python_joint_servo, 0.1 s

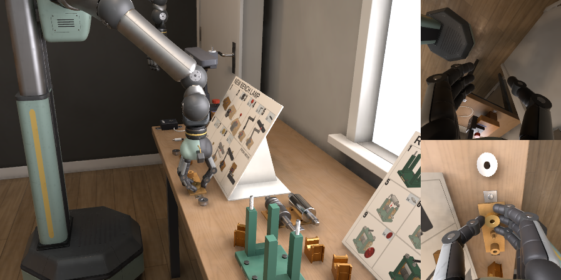R joints 75 67 -125 52 -45 23 -94, 412 -693 24, 0 0 -100, -100 -1 0, 23, tips 0 -19 144, 23 13 145, 0 22 146, -23 12 144. L joints 104 48 -116 123 -73 0 13, 432 229 209, 0 1 -100, 86 51 0, 61, tips 0 40 145, 23 -38 146, 0 -38 146, -23 -38 146. Torso joints 804. Base. Camera 199 -1752 557, 22 91 -35, 97 -23 0
right.servo_j([1.316, 1.173, -2.190, 0.912, -0.778, 0.395, -1.637])
right.gripper.move(0.023)
right.move_thumb(0.000, -0.019, 0.144)
right.move_index(0.023, 0.013, 0.145)
right.move_middle(0.000, 0.022, 0.146)
right.move_ring(-0.023, 0.012, 0.144)
left.servo_j([1.814, 0.829, -2.019, 2.139, -1.269, -0.007, 0.232])
left.gripper.move(0.061)
left.move_thumb(0.000, 0.040, 0.145)
left.move_index(0.023, -0.038, 0.146)
left.move_middle(0.000, -0.038, 0.146)
left.move_ring(-0.023, -0.038, 0.146)
torso.move(0.804)
base.move(0.000, 0.000, 0.000)

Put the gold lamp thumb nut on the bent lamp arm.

right.servo_j([1.370, 1.211, -2.190, 0.963, -0.822, 0.365, -1.657])
right.gripper.move(0.008)
right.move_thumb(0.000, -0.007, 0.140)
right.move_index(0.023, 0.011, 0.144)
right.move_middle(0.000, 0.014, 0.145)
right.move_ring(-0.023, 0.011, 0.144)
left.servo_j([1.815, 0.831, -2.019, 2.141, -1.269, -0.007, 0.232])
left.gripper.move(0.062)
left.move_index(0.023, -0.039, 0.146)
left.move_middle(0.000, -0.039, 0.146)
left.move_ring(-0.023, -0.039, 0.146)
